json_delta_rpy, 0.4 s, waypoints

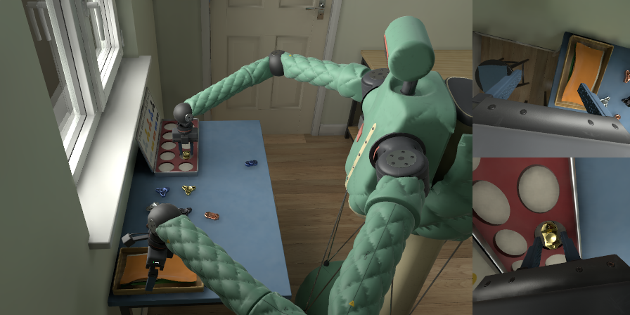R 839 -286 38, 0 0 -100, -98 -20 0, 37. L 748 475 212, 26 5 -97, 20 -98 0, 110. Base. Camera 427 1175 1217, 10 -77 -63, -99 -14 2

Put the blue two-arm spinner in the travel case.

{"right": {"position": {"x": -20.8, "y": -1.0, "z": 31.9}, "rotation": {"roll": -0.1, "pitch": -0.2, "yaw": 4.7}}, "left": {"position": {"x": 0.0, "y": 0.2, "z": -0.1}}}
